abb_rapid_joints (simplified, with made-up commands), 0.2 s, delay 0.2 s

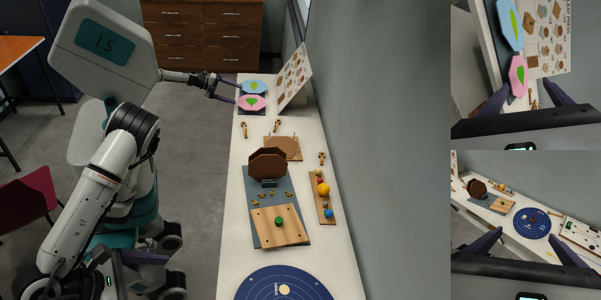R joints 158 8 67 122 55 102 -144, 184 -479 325, 73 18 -66, 21 -98 -2, 128. L joints 41 80 -67 54 9 42 -17, 563 637 79, 91 -24 -33, 32 -8 94, 92. Torso joints 293. Base. Camera 249 -797 986, 13 74 -67, 98 -18 -1
T_ROB_R: MoveAbsJ [157.5,8.5,67.1,122.3,55.5,102.3,-144.4], v10, fine, tool0;
T_ROB_R: g_MoveTo 128.0;
T_ROB_L: MoveAbsJ [40.8,80.4,-67.4,54.0,9.1,41.7,-17.0], v10, fine, tool0;
T_ROB_L: g_MoveTo 92.1;
Set_torso [293.1];
Set_base [0.0,0.0,0.0];

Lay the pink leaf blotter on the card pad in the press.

T_ROB_L: MoveAbsJ [44.8,74.5,-67.7,48.0,3.7,41.6,-14.3], v150, fine, tool0;
